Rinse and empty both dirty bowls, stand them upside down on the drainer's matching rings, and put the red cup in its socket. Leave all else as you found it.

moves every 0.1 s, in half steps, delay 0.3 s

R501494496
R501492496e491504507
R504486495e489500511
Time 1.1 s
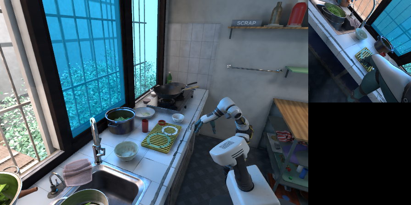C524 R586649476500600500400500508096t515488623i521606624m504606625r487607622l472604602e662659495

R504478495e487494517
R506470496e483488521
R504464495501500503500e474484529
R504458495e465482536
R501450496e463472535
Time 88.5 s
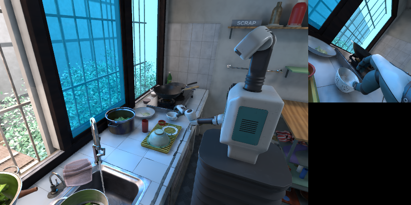C524 R554674591476576561472435570035t515521624i524572625m506572625r490540566l479539560e635635498

hold
hold
hold
hold
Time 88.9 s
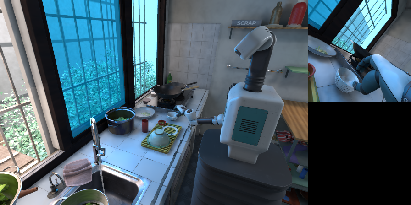C524 R554674590476576561472435570035t515521624i524572625m506572625r490540566l479539560e635635498

hold
hold
hold
hold
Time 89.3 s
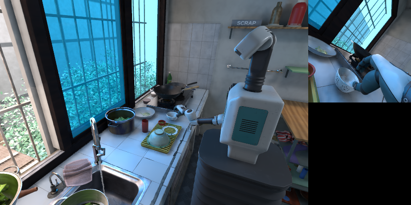C524 R554674590476576561472435570035t515521624i524572625m506572625r490540566l479539560e635635498

hold
hold
hold
hold
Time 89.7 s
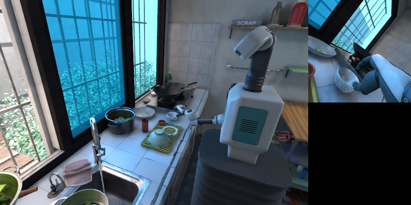C524 R554674591476576561472435570035t515521624i524572625m506572625r490540566l479539560e635635498

hold
hold
R497510500
R496528504t500502500
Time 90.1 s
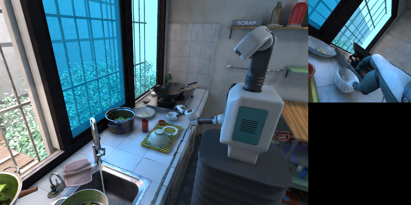C524 R554674591476576561472435570035t515521624i524572625m506572625r490540566l479539560e635635498

R493546507t500501500i500499500
R493556507501500501500i500499500
R493554507t500505500i500498500m500498500r500500499l500500499
R496546504t500504500i500496500m500496500r500501500l500501500
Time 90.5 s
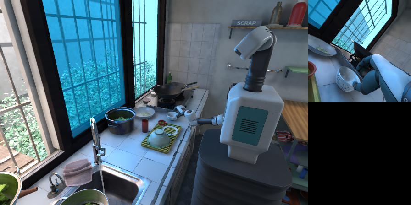C524 R554677591476576561472435570035t515522624i524572625m506572625r490540566l479539560e633636498

R496534504i500496500m500496500l500501500
R499528504t500502500i500499500m500499500
R497522503t500508498i500497499m500497499r500500498l500500499
R499518501t500501500i500499500m500499500r500499500l500499500
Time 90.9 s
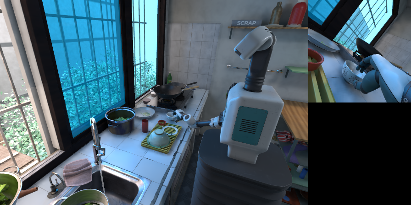C524 R553688593475575561472434570029t515526624i524570625m506570625r490540566l479539559e626638497

R497510500t500506498i500496499m500496499r500500499l500500499
Rt500498500i500501500m500500501r500500501l501500501
R500496497t501506499i500498500m500497500r500500499l501500499
Rt500497501i500502500m500501500r500500501l500500501
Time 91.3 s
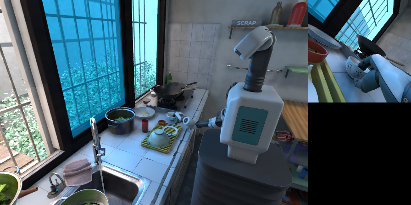C524 R552694594475575561472434570021t515531623i524566625m506567625r490540565l478539559e621638498

Rt500503500i500498500m500498499r500500499l500500499
Rt499500502i500497501m500496501r500500501l500500501
Rt500501501i500498501m500497501
Rt500502501i500496501m500496501
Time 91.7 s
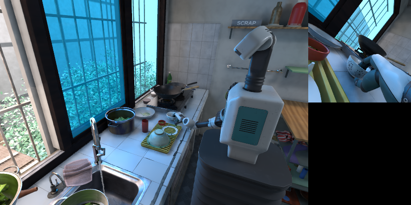C524 R552695594475575561472434570017t516533623i524565625m506565625r490540565l479539559e621638498

Rt500505500i500494500m500495500
Ri500494500m500494500
Rt500505500i500493500m500494500
Rt500505500i500499500m500494500
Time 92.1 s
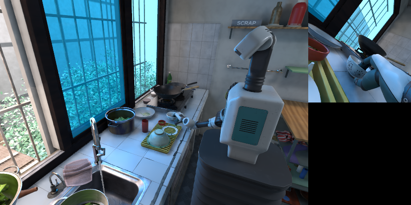C524 R552695594475575561472434570014t515533624i524563626m506562626r490540566l479539560e621638498

Rt500505500i500500499m500500499
Rt500502499i500496499m500498499
Rt501507497i499492498m500494497r500500498l500500499
Rt501512495i498489497m499490496r500500497l501500497
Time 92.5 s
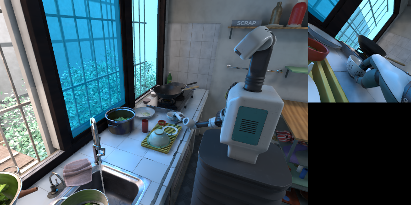C524 R552695594475575561472434570002t515539625i524556626m506555626r490540566l479539560e621638498

Rt502517493i498490496m499490495
Ri498492497m499492496r500500497l501501497
Rr500500497
Rr500500497l500500498
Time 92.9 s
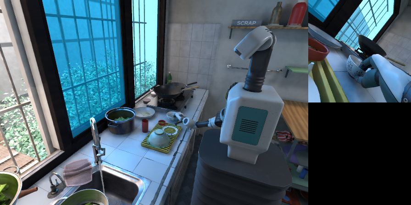C524 R552695594475575561472434570000t515540624i524554626m507554625r490540565l479539559e621638498

Rr500500497l500500498
R500494497
R500480497i498491497r500501497l500501498
R497462494
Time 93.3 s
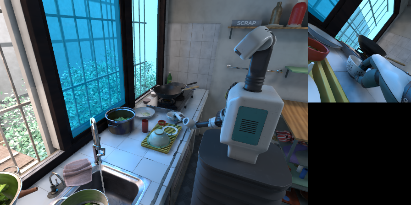C524 R552695594475575561472434570000t515541624i524554625m506554625r490540561l479540555e621638498

R490440484503498500500
R482428470506496500500i498492497r500501498l500501498
R469426449508490500500
R457432430510486502500
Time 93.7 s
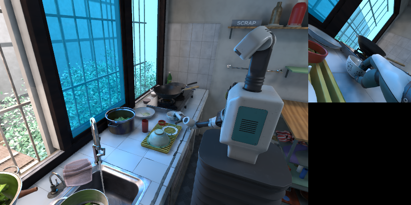C524 R552692594475575561472434570000t515540624i524553626m506554625r490541558l479541553e623638498

R449440416504482499500r499501499
R444446412497480497500
R444452412492474494500
R443456410489468491500
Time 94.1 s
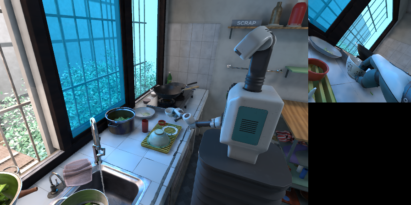C524 R546679585472573562468431565000t515540624i524553626m506554625r490542556l478542551e630639495

R442462412489462491500
R440466413489458494500
R442470415492454497500
R443470419494452500500
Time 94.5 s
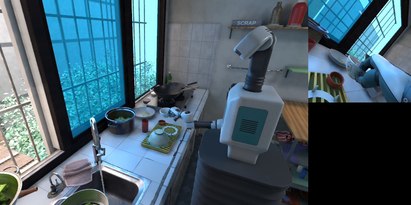C524 R535670568464577553455436562000t515540624i524553626m506554625r490542556l478542551e633641489

R443472422499452504500
R441474420501452507500
R443478422503454509500
R444478420504454510500
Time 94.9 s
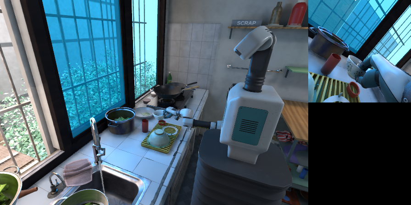C524 R523665550453581535436441550000t515540624i524553626m506554625r490542556l478542551e632644485

R447488417506452509500
R449494416506452509500
R456504417504452507500
R466514419503452503500
